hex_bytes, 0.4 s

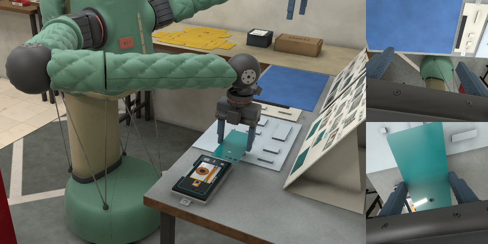R 161 530 902, 0 100 0, 89 0 -45, 72. L 434 284 1446, 0 100 0, -60 0 -80, 110. Camera 600, 2 46 89, 100 -3 0

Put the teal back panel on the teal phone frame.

3B26828AE8008007FF5CB7FC8097FB8008007FF000
